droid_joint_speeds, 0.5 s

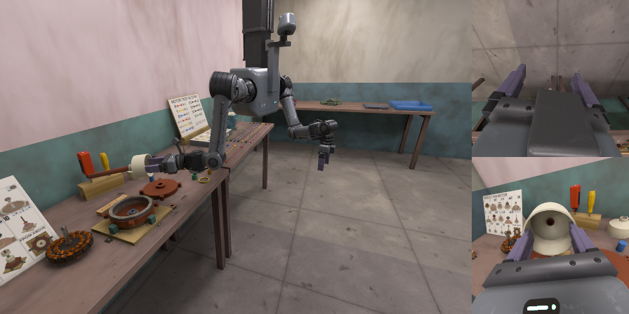R joints -63 124 -31 103 -78 -12 87, -27 -765 1008, -75 -65 -8, -66 76 0, 71. L joints 24 -10 -41 89 21 -115 26, 462 -44 874, 0 0 -100, 7 -100 0, 94. Torso joints 413. Base. Camera 784 -1170 1374, -59 71 -38, 78 63 -3

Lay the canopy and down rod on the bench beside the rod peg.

[0.03, -0.15, -0.32, 0.00, 0.24, -0.07, 0.02, 0.00, 0.00, 0.00, 0.00, 0.00, 0.00, 0.00, 0.00, 0.00, 0.001, 0.054, 0.017, 0.120]
